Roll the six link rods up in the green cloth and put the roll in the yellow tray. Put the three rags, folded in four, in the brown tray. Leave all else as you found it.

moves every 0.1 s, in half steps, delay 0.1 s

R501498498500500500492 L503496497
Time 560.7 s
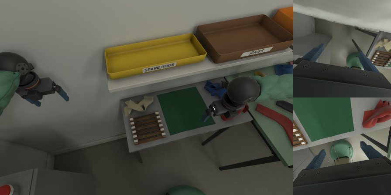C558 R577648313500600500598500521110e702609319 L396630326500600500598500521110e379593201

R494500498500496500500
R481502494500488500484
R468506491500480500500 L503496500
R459508489500474500493
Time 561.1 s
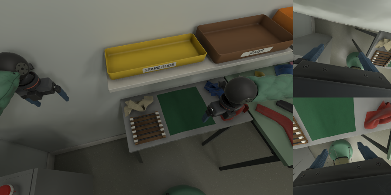C558 R573649312500600500596500529094e698609322 L396630325500600500598500521110e379593201

R454508489500472500500
R450508488502470501492
R447508488502468501500
R445510487500466500492
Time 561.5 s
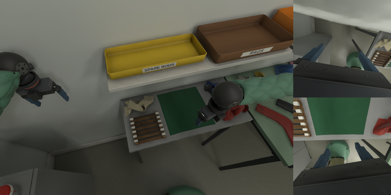C558 R563651310500600500587500549079e686611328 L396630326500600500598500521110e379593201

R439510485499464502500e427508532
R438512486499462502492
R437512488502462501500
R438512486502462501493
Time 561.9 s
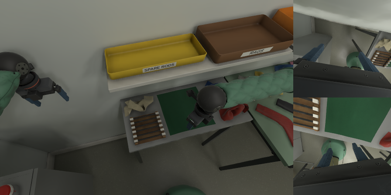C558 R550654308500600500571500570063e672612335 L396630326500600500598500521110e379593201

R439512485502462501500
R502498501500500500500
hold
R500500500
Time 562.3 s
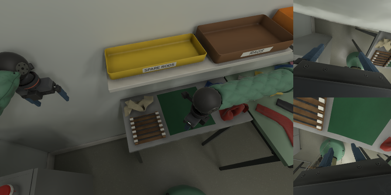C558 R549654308501600500571500571056e671612335 L396630326500600500598500521110e379593201

hold
hold
hold
R502498501 B499500499
R502498504 B498500499
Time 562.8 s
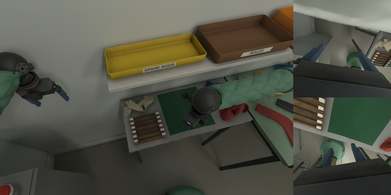C558 R549655308501600500570500571056e671612335 L396630326500600500598500521110e379593201

R500496506 L503496497 B497500500
R500496506 B495500500
R501496508 B494500499
R501496511 B493500499
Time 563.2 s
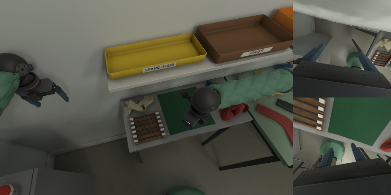C558 R549655308501600500571500571056e672612333 L396630324500600500598500521110e379593199

R500498516 B492500500
R498498517 B491500500
R497498516 B490500500
R497496519 B490500500
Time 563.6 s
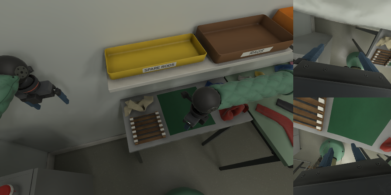C558 R549655308501600500571500571056e672613329 L397630321500600500598500521110e380593196

R497498519 B489500500
R499498520 B489500500
R497498519 B489500500
R497496521 B489500500
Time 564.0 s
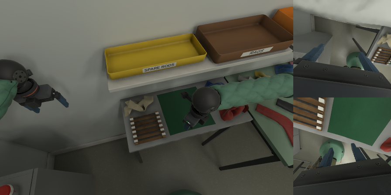C558 R549655308501600500571500571056e673613325 L398630317500600500598500521110e381593192

R497498521 B489500500
R498498517 B490500500
R497498519 B490500500
R498498517 B490500500
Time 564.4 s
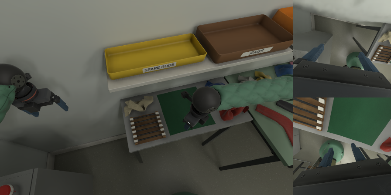C558 R549655308501600500571500571056e673614321 L399630312500600500598500521110e382593188

R498498514 B491500500
R500498513 B492500500
R499496510 B494500500
R501498508 B495500500
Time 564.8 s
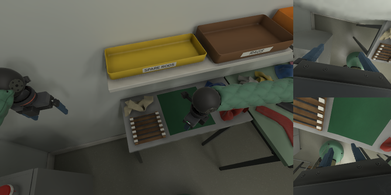C558 R549655308501600500571500571056e674614319 L400630309500600500598500521110e382593185

R499498507 B496500500
B497500500
R502496501 B498500500
hold
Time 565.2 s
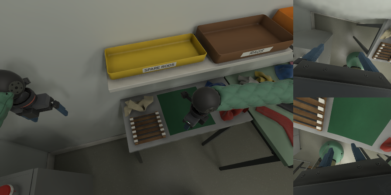C558 R549655308501600500571500571056e674614317 L400630307500600500598500521110e383593183

hold
hold
hold
hold
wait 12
